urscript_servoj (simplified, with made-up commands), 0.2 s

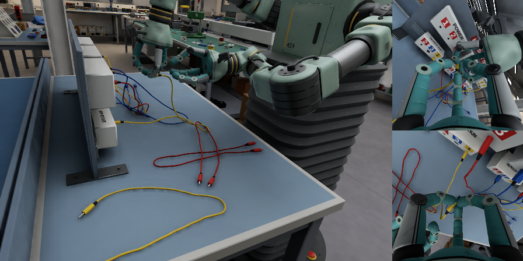R joints 110 15 -114 81 -103 85 -53, 600 -71 187, 20 -2 -98, 1 -100 2, 3, tips 0 -13 132, 4 4 132, -8 6 131. L joints 71 13 -98 125 32 -134 -41, 533 -31 213, 99 -14 -10, 9 -2 100, 25, tips 0 21 147, 18 -10 146, -18 -10 146. Torso joints 402. Base. Camera 791 623 384, -41 -79 -46, -90 42 8
right: servoj([1.9162, 0.2636, -1.9838, 1.4090, -1.7974, 1.4758, -0.9277])
right: rq_move(249)
right: set_thumb([0.000, -0.013, 0.132])
right: set_index([0.004, 0.004, 0.132])
right: set_middle([-0.008, 0.006, 0.131])
left: servoj([1.2316, 0.2232, -1.7039, 2.1891, 0.5628, -2.3346, -0.7157])
left: rq_move(210)
left: set_thumb([0.000, 0.021, 0.147])
left: set_index([0.018, -0.010, 0.146])
left: set_middle([-0.018, -0.010, 0.146])
set_torso([0.402])
set_base([0.000, 0.000, 0.0000])

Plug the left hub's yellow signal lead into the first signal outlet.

right: servoj([1.9145, 0.2582, -1.9833, 1.4028, -1.7966, 1.4766, -0.9290])
right: rq_move(255)
right: set_thumb([0.000, -0.005, 0.127])
right: set_index([0.001, -0.005, 0.127])
right: set_middle([-0.004, -0.002, 0.125])
left: servoj([1.2313, 0.2283, -1.7027, 2.1956, 0.5634, -2.3363, -0.7163])
set_base([0.000, 0.000, 0.0001])
